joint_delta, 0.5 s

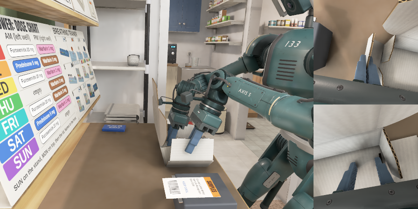R joints 58 26 -74 101 48 -90 69, 470 -68 26, 26 1 -97, 1 -100 -1, 40. L joints 65 46 -74 123 51 -91 72, 446 164 100, 40 2 -92, 2 -100 -1, 2. Torso joints 378. Base. Camera 596 795 387, -8 -97 -24, -100 7 3

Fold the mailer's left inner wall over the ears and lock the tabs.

R491503495491497512496501 L533406511478517438539498 T499
